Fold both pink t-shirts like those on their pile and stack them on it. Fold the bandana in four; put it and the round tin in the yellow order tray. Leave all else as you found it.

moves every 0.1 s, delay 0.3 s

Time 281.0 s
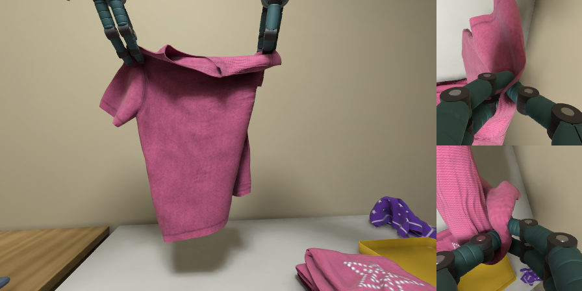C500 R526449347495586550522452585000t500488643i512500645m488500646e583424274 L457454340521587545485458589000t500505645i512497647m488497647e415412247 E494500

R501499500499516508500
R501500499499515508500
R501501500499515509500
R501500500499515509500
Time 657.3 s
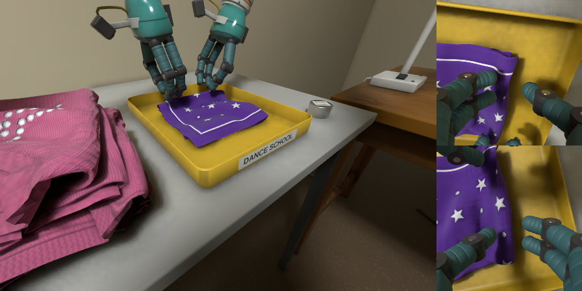C535 R494525360464591480451500587025t500478645i512521647m488521647e579454336 L473526343510599509433500574025t500522645i512480647m488479646e445462267 E463534

R503483497 L502483497
R502489499 L501490498
hold
hold
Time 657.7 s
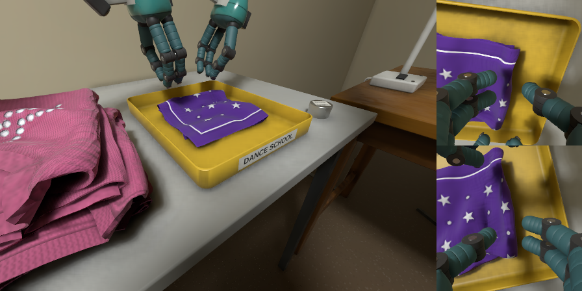C535 R495518359464591480451500587025t500478645i512521647m488521647e581451335 L474518342510599509433500574025t500522645i512480647m488479646e443458267 E463534

hold
hold
R500501499t500504500i500496500m500496500 L501500499501500501500t500496500i500504500m500504500
R501502499501500501500t500505500i500495500m500495500 L501502499t500495500i500505500
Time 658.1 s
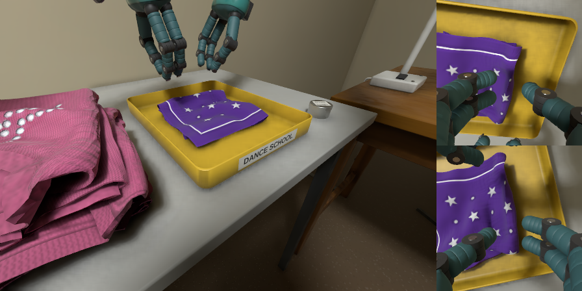C535 R496515358464591480451500587025t500478645i512521647m488521647e581450335 L474516342510599509433500574025t500522645i512480647m488479646e442457267 E463534

R502503498502500501500t500505500i500495500m500495500 L501503499502500501500t500495500i500505500m500504500
R502504498503500501500t500505500i500495500m500495500 L502504498503500502500t500495500i500505500m500504500
R502505498504499501500t500505500i500495500m500495500 L501504498503500502500t500495500i500505500m500504500
R502505498504499502500t500505500i500495500m500495500 L501505498503500502500t500495500i500505500m500504500
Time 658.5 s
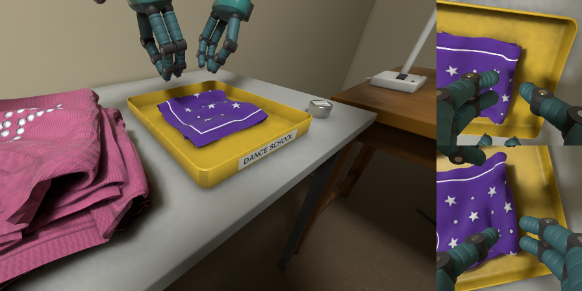C535 R496515358463591481451499587018t500482645i512517647m488517647e582450335 L475516341509599510433499574018t500518645i512483647m488482646e442456267 E463534

R502506498504500502500t500505500i500495500m500495500 L502506498504500503500t500495500i500505500m500505500
R502507498504500502500t500505500i500495500m500495500 L502507498505501504500t500495500i500505500m500505500
R502508499505499502500t500505500i500495500m500495500 L501508498505501503500t500495500i500505500m500505500
R502508499505499503500t500505500i500495500m500495500 L501508499504500503500t500495500i500505500m500505500
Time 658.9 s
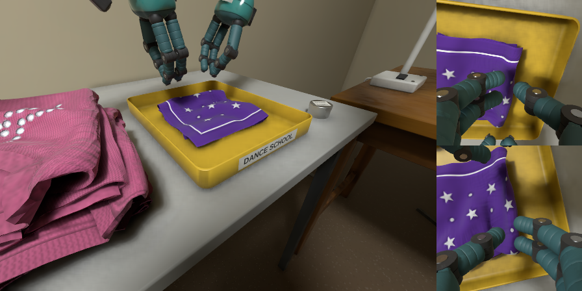C535 R496518357461591486450493586007t500488645i512512647m488512647e584450334 L476518341506599515433493574007t500512645i512488647m488487646e439457266 E463534

R501509499t500503499i500497499m500497499 L500508500503500502500i500504500m500505500
R500509500t500512494i500490495m500490495e500499500 L501509500t500499500i500501500m500501500
R499509501t500521487i500483491m500483491 L499509501t500492496i500507497m500506497
R499508501t500523486i500481490m500481490 L499508501t500482490i500515493m500513493
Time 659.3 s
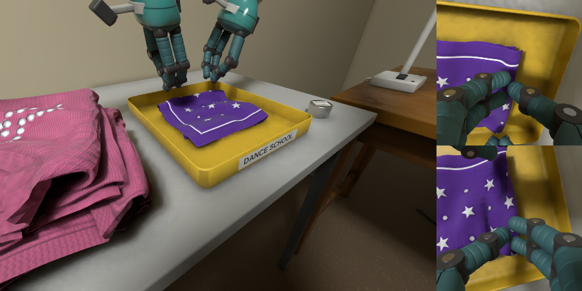C535 R497521357458590491450485585000t500494645i512507647m488506647e587450332 L476522340501598521434485574000t500506645i512494647m488492647e436457266 E463534

R500509501t500515491i500488494m500487494 L499509501t500474483i500522488m500520489
R499508502t500508496i500494497m500494497 L499508501t500480488i500517491m500515492
R497507503t500501499i500499500m500499500 L498508503t500488493i500511494m500509496
R497507504t500502499m500498499 L497507504t500495497i500505497m500504498
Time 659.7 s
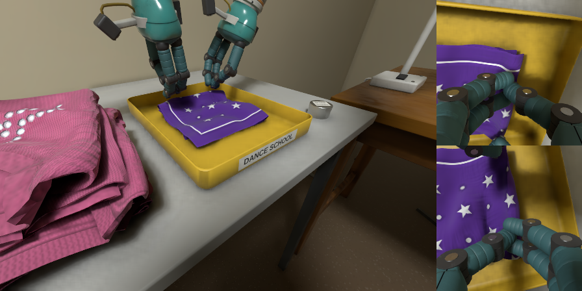C535 R497525357458590491450485585000t500499643i512502644m488502645e587451333 L476526340501598522434484574000t500502644i512497646m488496645e436459265 E463534

R496506505t500513492i500489495m500489495 L496506505t500501500i500499500m500499501
R496505505t500524484i500480489m500480489 L496505505t500502501m500498501
R495504505t500524484m500480489 L495504506t500491495i500508496m500507497
R495504506 L495503506t500480488i500517491m500515492
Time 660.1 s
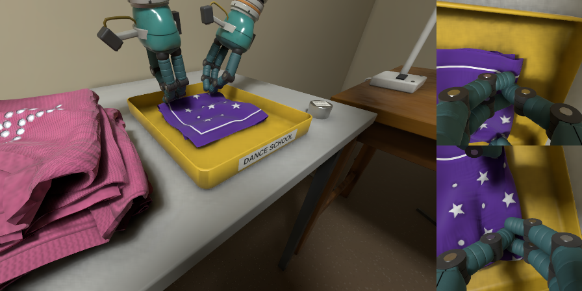C535 R496528359458590491450485585000t500497643i512504645m488503645e585452334 L475529342501598522434484574000t500502643i512497646m488496645e437461266 E463534

R495504506 L495503506t500475483i500522488m500520489
R496504506 L496504506
R496503506t500521486 L496504506t500478485i500519489
R495503506 L496503505
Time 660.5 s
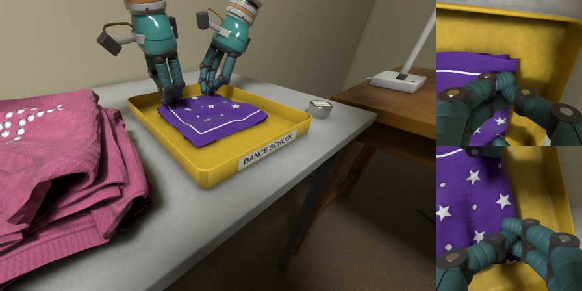C535 R494530361458590491450485585000t500500642i512501645m488501645e582454335 L473531344501598522434484574000t500500643i512498645m488497645e438463266 E463534

R496502505 L496502505
R496502505 L496502505
R497502504 L497502504
R497502503 L497502503
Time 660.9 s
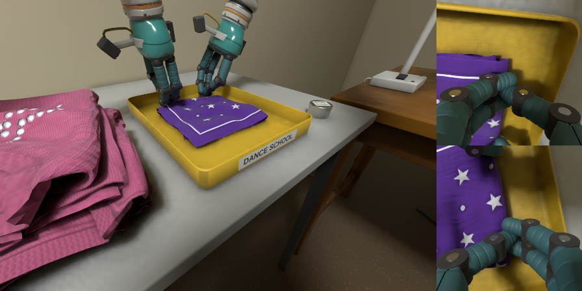C535 R492531363458590491450485585000t500500642i512501645m488501645e580456336 L471532347501598522434484574000t500499642i512499645m488498644e441464266 E463534

R498501503 L498501503
R499501502 L499501502
R499500501
Rt500519488i500484491m500484491
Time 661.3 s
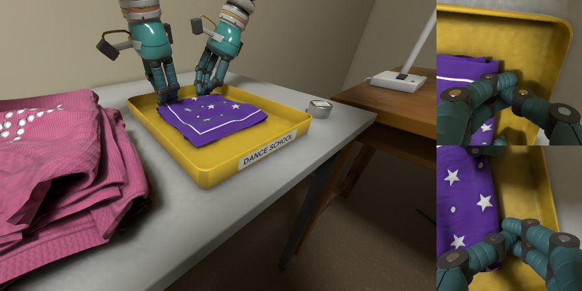C535 R490532365458590491450485585000t500501642i512501645m488501645e578457337 L469533348501598522434484574000t500499642i512499645m488498644e442465267 E463534

Rt500513492i500489494m500489494
Rt500507496i500494497m500494497
Rt500501498i500499499m500499499
Rt500496501i500503501m500503501
Rt500496501
Ri500502501m500502501
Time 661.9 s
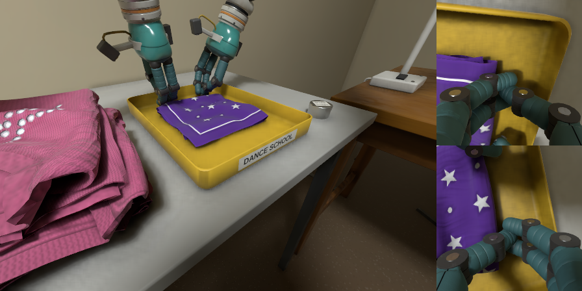C535 R490532366458590491450485585000t500499643i512502645m488502645e577458337 L469533349501598522434484574000t500499642i512499645m488498644e443465267 E463534

hold
Rm500502501
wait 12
Rm500499500
hold
hold
hold
Rt500503499i500497499m500497499
Rt500514493i500489495m500488494
Rt500523485i500481489m500481489
Rt500524484i500480488m500480488
Ri500481489
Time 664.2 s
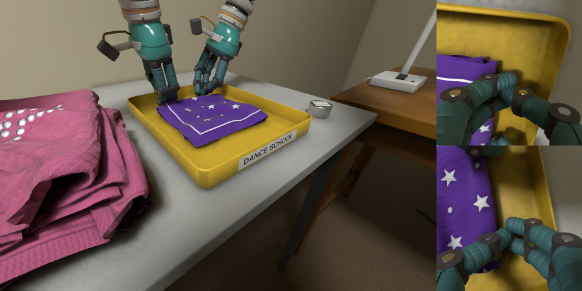C535 R490532366458590491450485585000t500496643i512504646m488504646e577458337 L469533349501598522434484574000t500499642i512499645m488498644e443465267 E463534

Rt500518488i500484491m500484491
R500498500t500514490i500488493m500488493 L500498500t500483488i500515491m500514492
R500495500t500496498i500503499m500503499 L500493500t500501497i500498498m500499498
R501491499t500476503i500520502m500519502 L500488500t500520503i500480502m500482502
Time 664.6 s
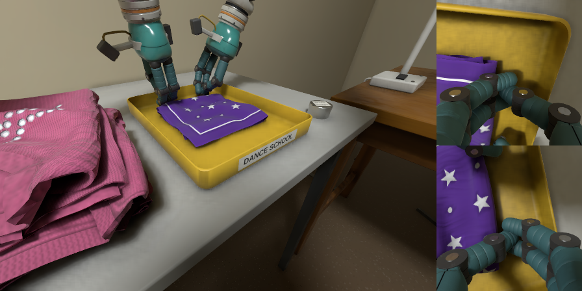C535 R490532366458590491450485585000t500501641i512501644m488501645e577458337 L469533349501598522434484574000t500499642i512499645m488498644e443465267 E463534

R501488499t500474504i500527503m500526503 L500486499t500526503i500474502m500476502
R501488499t500474504m500524503 L500484498t500524504m500479502
R500489499500500499500i500513501m500514501 L499480498499500500500t500516502m500487501
R500491499t500494501m500505500 L498477497499501499500
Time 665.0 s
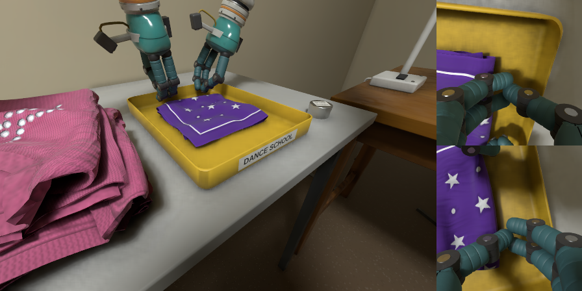C535 R490529365458590491450485585004t500489642i512510645m488510645e578457337 L469530349501598522434484574000t500508643i512491645m488490645e443464267 E463534

R500493499501500498500i500501500 L498475494498501499500i500498500
R500494498501501497500 L495472491498501499500
R499494497501501497500t500501500i500499500 L493470487497502498500i500499500m500499500
R498495496501500496500 L490470484497502498500
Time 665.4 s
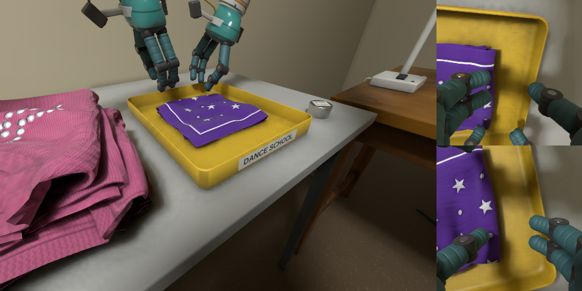C535 R491525365459591492450485585041t500470645i512528647m488528647e579455336 L468521347501598521435485575038t500528646i512473647m488473647e440459267 E463534

R498496496501500496500t500501500m500499499 L488471482497502498500
R497497496500500496500t500501500 L486474480497503499500
R498498496500500495500 L486478479497505500500
R497498496501499495500 L485482477497506500500
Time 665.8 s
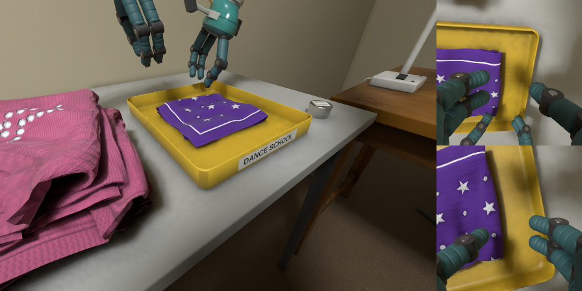C535 R490523364464593494450486585040t500471645i512528647m488528647e578453336 L465508341504598517437489577040t500529646i512472647m488472647e433452264 E463534

R496498495501498495500e492496502 L483484475497506500500
R496499494501498495500e489496503 L480486473497506500500
R496499494501498495500e488496503 L478486472496506500500
R496499494501498495500e488498503 L477487471496506500500
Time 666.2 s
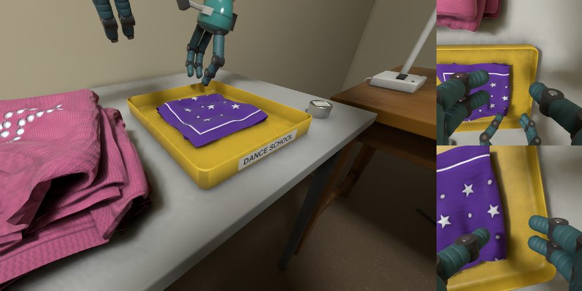C535 R489522362470595494448489585039t500472645i512528647m488527646e575452337 L459498331506599513442492581040t500529646i512472647m488472647e422446259 E463534

R496499494501498495500 L477489469497507500500
R496500494500498494500 L477492468497507501500
R496499495500499495500 L478492468497507501500
R497500496501499495500 L478495469497507500500
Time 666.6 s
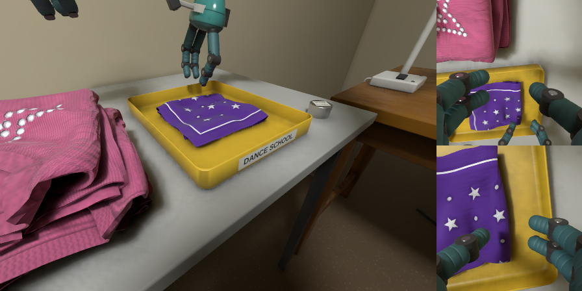C535 R488521359478597495445492583039t500472645i512528647m488527646e570451338 L450493318506599508450496587040t500529646i512472647m488472647e410443251 E463534

R498500496501498495500 L479498469497507501500
R497500496501498496500 L480499469498508502500
R498500496500499497500 L481499469499509502500
R498500497500499497500 L481500469500509502500
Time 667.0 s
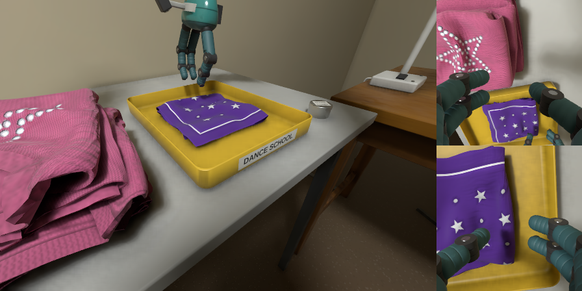C535 R486521357486599495443495582039t500472645i512528647m488527646e566450339 L440490304506600504460499592040t500529646i512472647m488472647e399442240 E463534

R498501497501499497500 L481500469501509503500
R498501497501499497500 L481500468500509503500
R498500497500499497500 L482500468500509502500
R498501498500499497500 L482500467500509502500
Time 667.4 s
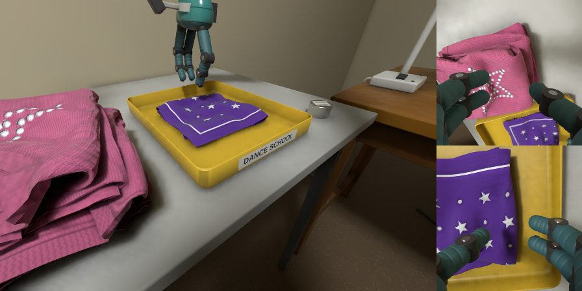C535 R485521356491599496441498581039t500472645i512528647m488527646e562450340 L432490290503600503472498596040t500529646i512472647m488472647e391442229 E463534

R498501498501499498500 L483500467500509503500
R499501498501499498500 L483499468500509503500
R499501498500499497500 L484500469500509502500
R499502498500499497500 L486500471500508502500
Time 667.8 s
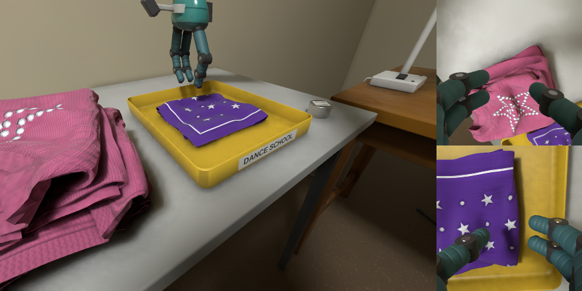C535 R485522355495600496440500580039t500472645i512528647m488527646e559450340 L424490276500600504486496599040t500529646i512472647m488472647e384442214 E463534

L487500473500507502500
R499501499500500498500 L488500476500507502500
R500501499501499498500 L489500478500506502500e499495472
R500501499501499498500 L491500481500505501500e500494474
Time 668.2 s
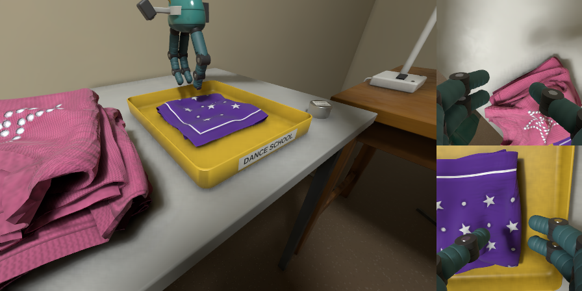C535 R484522354499600497439502579039t500472645i512528647m488527646e557451340 L418490262497600505499495600040t500529646i512472647m488472647e380441199 E463534

R500501499 L493499483500504501500
R499501500500500499500 L494500486500504501500
L494500489500503501500
L496500492500502500500
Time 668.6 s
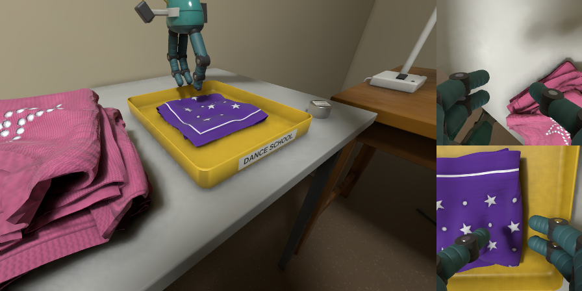C535 R484523353501600498438502579039t500472645i512528647m488527646e555451340 L413490253495600506508494600040t500529646i512472647m488472647e380439187 E463534

L498500497500501500500
L500500500
hold
L500500500
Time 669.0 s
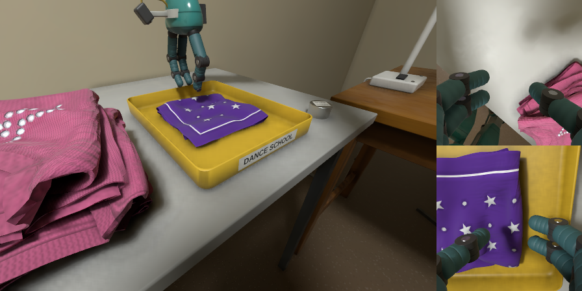C535 R484523353502600498438503579039t500472645i512528647m488527646e555451340 L412490249495600506512494599040t500529646i512472647m488472647e381439180 E463534

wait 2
R500504499t500498500i500501499m500502500
R500508499
R500512499499499499500
R500514500i500501500
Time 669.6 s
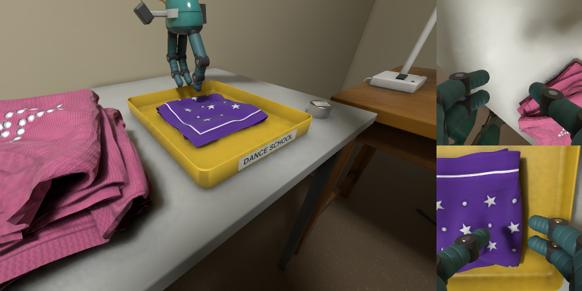C535 R484523353502600498438503579039t500472645i512528647m488527646e555451340 L412490249494600506512494599040t500529646i512472647m488472647e381439180 E463534

R501515500
R501514499
R500512499
R500510499
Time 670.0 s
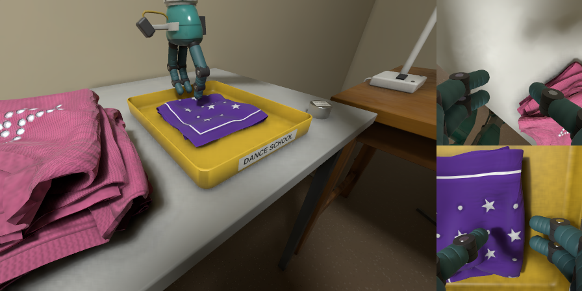C535 R484529353503600497438504578042t500470645i512528646m488529646e554453341 L411490249494600506512494599040t500529646i512472647m488472647e381439180 E463534

hold
R500502500
hold
R500500500
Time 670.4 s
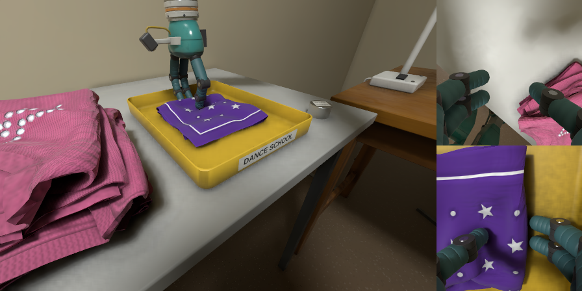C535 R484533353503600497438504578042t500470645i512529646m488529646e553456341 L411490249494600506512494599040t500529646i512472647m488472647e381439180 E463534

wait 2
Rt500504500i500496500m500495500
hold
Rt500504500i500495500
Rt500504500i500496500m500496500
Rt500504500i500496500m500496500
Rt500504500i500496500m500496500
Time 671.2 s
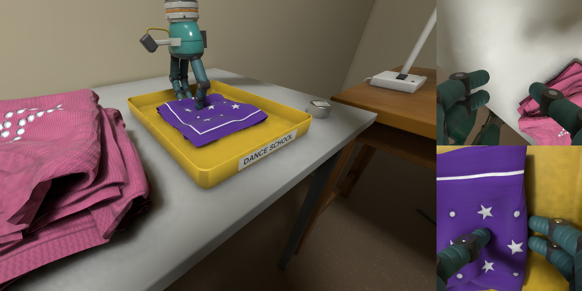C535 R484533353503600497438504578037t500472645i512526646m488526646e553456341 L412490249494600506512494599040t500529646i512472647m488472647e381439180 E463534

Rt500504500i500496500m500496500
Rt500504500i500496500m500496500
Rt500504500i500496500m500496500
Rt500504500i500496500m500496500
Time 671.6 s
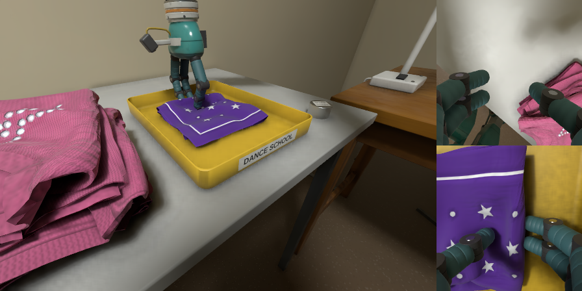C535 R484533353503600497438504578028t500477645i512522646m488521646e553456341 L412490249494600506512494599040t500529646i512472647m488472647e381439180 E463534

Rt500504500i500496500m500496500
Rt500504500i500496500m500496500
Rt500504500i500496500m500496500
Rt500504500i500496500m500495500
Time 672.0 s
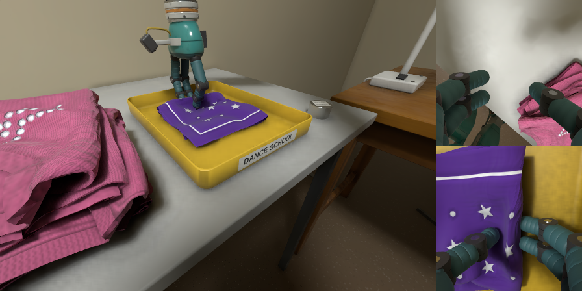C535 R484533353503600497438504578018t500482645i512517646m488517646e553456341 L412490249494600506512494599040t500529646i512472647m488472647e381439180 E463534

Rt500504500i500496500m500495500
Rt500504500i500495500m500495500
Rt500504500i500495500m500495500
Rt500504500i500495500m500495500
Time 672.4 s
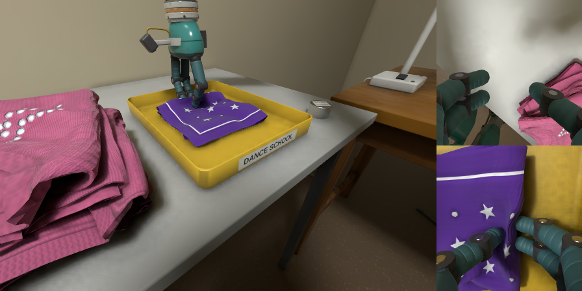C535 R484533353503600497438504578009t500486645i512513646m488512646e553456341 L412490249494600506512494599040t500529646i512472647m488472647e381439180 E463534

Rt500505500i500495500m500495500
Rt500505500i500494500m500494500
Ri500493499m500493499
Rt500502499i500492499
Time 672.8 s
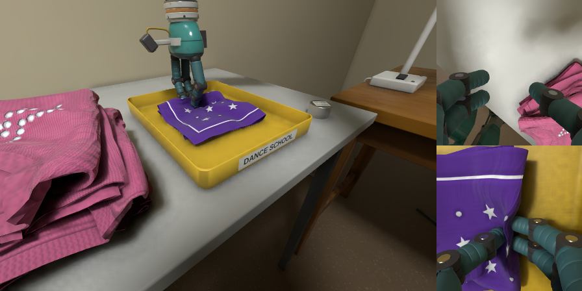C535 R484533353503600497438504578002t500489646i512509647m488508647e553456341 L412490249494600506512494599040t500529646i512472647m488472647e381439180 E463534

Rt500515493i500488494m500488494
Rt500526485i500480489m500480489
Rt500535478i500474484m500474484
R501501500t500533479
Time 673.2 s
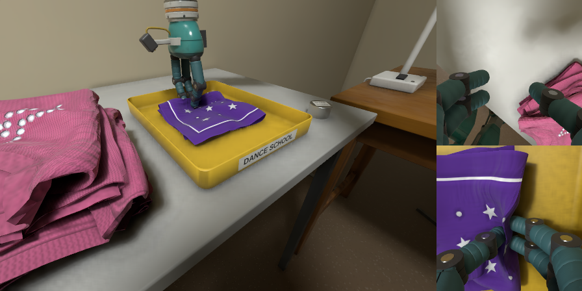C535 R484533353503600497438504578000t500489647i512507648m488506648e553456341 L412490249494600506512494599040t500529646i512472647m488472647e381439180 E463534

R501501499i500476486
R501501499
R502501498
R502501498
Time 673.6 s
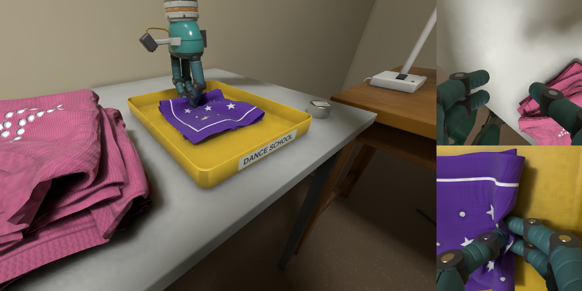C535 R484533353503600497438504578000t500492646i512504647m488504647e553456341 L412490249494600506512494599040t500529646i512472647m488472647e381439180 E463534

R502501498
R502501498
R502501498
R502501498
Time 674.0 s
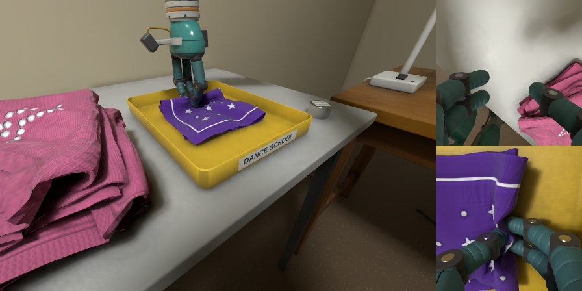C535 R485533352503600497438504578000t500492646i512504647m488504647e554456341 L412490249494600506512494599040t500529646i512472647m488472647e381439180 E463534

R502501498
R502501498
R502501498
R501501498
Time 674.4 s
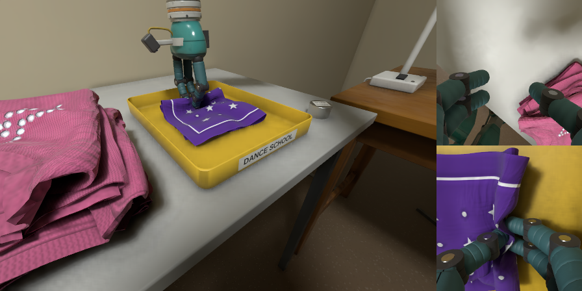C535 R486533351503600497438504578000t500492646i512504647m488504647e555456341 L412490249494600506512494599040t500529646i512472647m488472647e381439180 E463534

R501501498499500500500
R502501497
hold
hold
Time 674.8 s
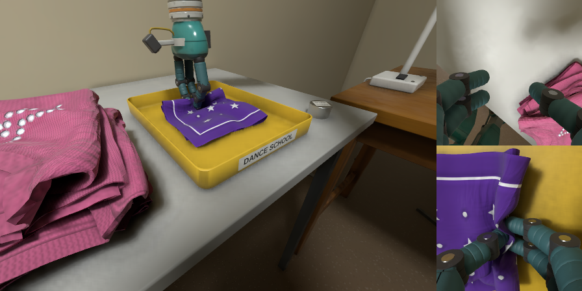C535 R486533350503600497438504578000t500492645i512504647m488504647e556456341 L412490249494600506512494599040t500529646i512472647m488472647e381439180 E463534

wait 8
R500500500
hold
R499499501499500499500
R499498501
R499497501498500499500
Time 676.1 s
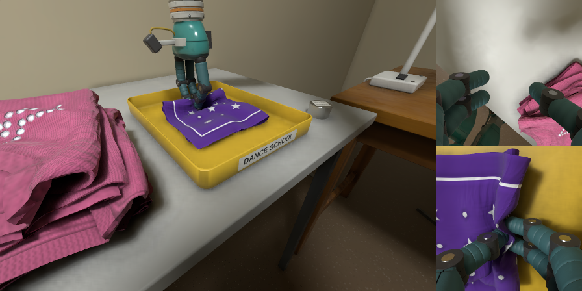C535 R487533349503600496438505578000t500492645i512504647m488504647e556456341 L412490249494600506512494599040t500529646i512472647m488472647e381439180 E463534

R499496501498500498500
R498496502498500498500
R498496502
R498497502498500499500
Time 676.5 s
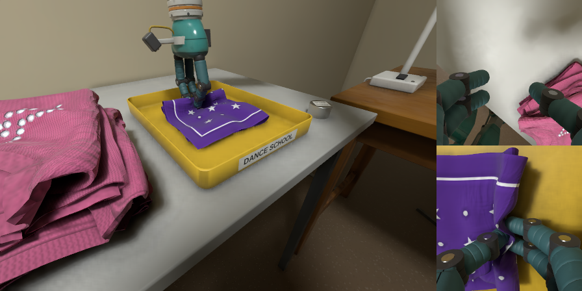C535 R487533350504600494438507578000t500492645i512504647m488504647e555456341 L412490249494600506512494599040t500529646i512472647m488472647e381439180 E463534

R498497502497500498500
R498498502497500498500
R498499503498500498500
R498499503498500498500m500476486e492498500
